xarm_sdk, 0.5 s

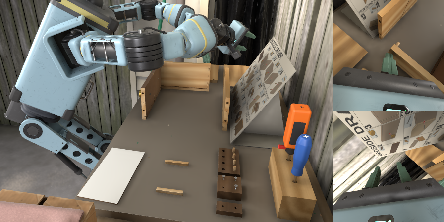R 690 -271 285, 86 41 -30, -42 25 -87, 46. L 607 -88 137, 6 -60 -80, -99 -11 0, 0. Base. Camera 154 -1257 551, 19 87 -46, 98 -22 0
right.set_servo_cartesian([689.9, -270.6, 284.6, -109.2, 23.0, -72.6])
right.set_gripper_position(357)
left.set_servo_cartesian([606.9, -87.6, 137.1, 179.7, -37.0, -83.6])
left.set_gripper_position(0)
base.move(0.0, 0.0, 0.0)

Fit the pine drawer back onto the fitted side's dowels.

right.set_servo_cartesian([700.4, -300.1, 283.9, -127.6, 48.8, -101.6])
left.set_servo_cartesian([606.9, -87.7, 137.0, 179.7, -37.0, -83.6])
base.move(0.1, 0.0, 0.0)
